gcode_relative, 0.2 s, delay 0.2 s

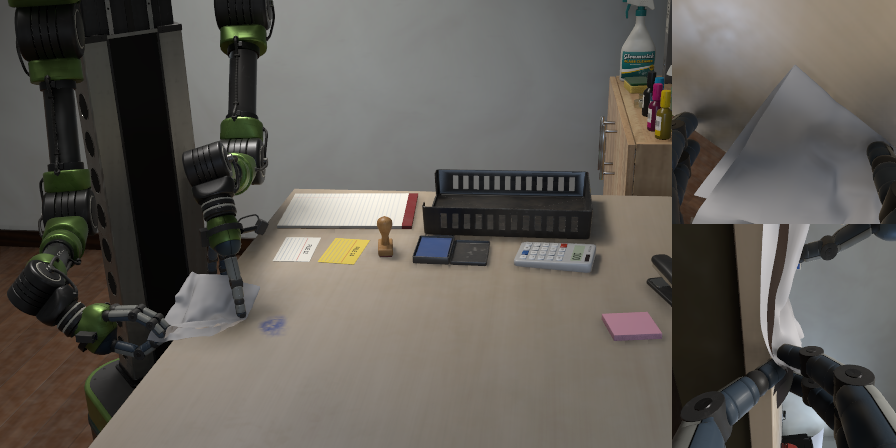R 644 -269 11, 70 71 0, -7 7 99, 0, tips 0 -7 146, 12 3 147, -12 3 147. L 587 -110 18, -5 1 -100, 98 -17 -5, 126, tips 0 76 145, 12 -74 146, -12 -74 147. Camera 1964 -700 714, -80 48 -36, 53 84 -6

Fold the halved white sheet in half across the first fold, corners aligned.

T1 G91 G1 X-1.7 Y2.6 Z9.3 A-4.7 B-4.7 C0.3 S0.0
T2 M100 (thumb) 0.0 -1.0 -0.2
